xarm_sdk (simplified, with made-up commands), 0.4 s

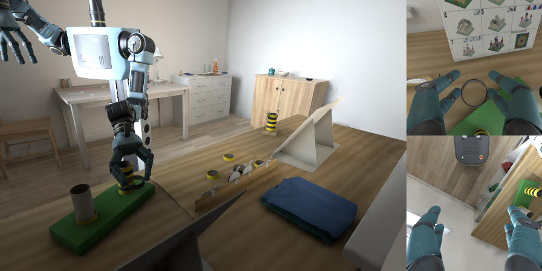R 474 29 425, 0 0 -100, 0 100 0, 112, tips 19 -66 131, 19 66 131, -19 66 131, -19 -66 131. L 544 497 142, 55 57 -61, 72 -70 0, 47, tips 19 32 131, 19 -32 131, -19 -32 131, -19 32 131. Base. Camera 959 823 478, -88 -28 -39, -32 95 3
right.set_servo_cartesian([473.9, 29.1, 425.4, -179.9, -0.1, 180.0])
right.set_gripper_position(850)
right.move_thumb(18.6, -65.8, 131.2)
right.move_index(18.6, 65.7, 131.2)
right.move_middle(-18.6, 65.7, 131.2)
right.move_ring(-18.6, -65.7, 131.2)
left.set_servo_cartesian([544.5, 496.7, 141.9, -179.6, -52.1, 45.7])
left.set_gripper_position(359)
left.move_thumb(18.6, 31.6, 130.7)
left.move_index(18.6, -31.9, 131.1)
left.move_middle(-18.6, -31.9, 131.2)
left.move_ring(-18.6, 32.1, 131.0)
base.move(0.0, 0.0, 0.0)

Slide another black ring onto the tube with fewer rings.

right.set_servo_cartesian([474.0, 29.1, 425.4, -180.0, 0.0, 180.0])
left.set_servo_cartesian([616.4, 416.8, 186.2, -180.0, -51.9, 37.7])
left.set_gripper_position(363)
left.move_thumb(18.6, 31.7, 130.7)
left.move_index(18.6, -32.6, 131.1)
left.move_middle(-18.6, -31.1, 131.1)
left.move_ring(-18.6, 31.3, 130.9)
